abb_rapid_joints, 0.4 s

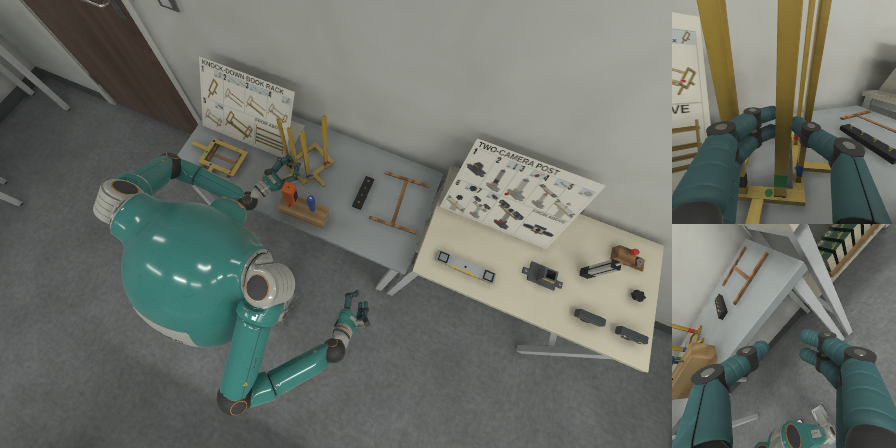R joints -54 6 35 127 -87 37 -110, 120 -469 75, 81 -6 -58, -46 -69 -56, 34, tips 0 -26 145, 12 25 146, -12 25 146. L joints 53 31 -84 104 127 68 14, 492 -33 134, 93 -38 0, -38 -93 0, 11, tips 0 14 145, 12 -14 147, -12 -14 146. Torso joints 464. Base. Camera -48 -442 1295, 31 13 -94, 41 -91 1
T_ROB_R: MoveAbsJ [-54.2,6.4,34.9,127.0,-86.6,37.5,-109.8], vmax, fine, tool0;
T_ROB_R: g_MoveTo 33.6;
T_ROB_R: Set_thumb [0.0,-25.5,144.9];
T_ROB_R: Set_index [11.5,25.3,146.5];
T_ROB_R: Set_middle [-11.5,25.1,146.5];
T_ROB_L: MoveAbsJ [53.4,30.8,-84.2,103.8,127.0,68.0,13.8], vmax, fine, tool0;
T_ROB_L: g_MoveTo 11.2;
T_ROB_L: Set_thumb [0.0,14.5,144.5];
T_ROB_L: Set_index [11.5,-13.9,146.7];
T_ROB_L: Set_middle [-11.5,-13.7,146.5];
Set_torso [463.6];
Set_base [0.0,0.0,0.0];

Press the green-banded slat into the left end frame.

T_ROB_R: g_MoveTo 33.9;
T_ROB_R: Set_thumb [0.0,-25.7,145.0];
T_ROB_R: Set_index [11.5,25.4,146.4];
T_ROB_R: Set_middle [-11.5,24.3,146.6];
T_ROB_L: MoveAbsJ [53.0,30.4,-84.3,102.7,126.3,67.6,14.6], vmax, fine, tool0;
T_ROB_L: g_MoveTo 0.0;
T_ROB_L: Set_thumb [0.0,-17.3,125.6];
T_ROB_L: Set_index [11.5,12.4,133.6];
T_ROB_L: Set_middle [-11.5,12.4,133.4];
Set_base [0.1,-0.1,0.0];
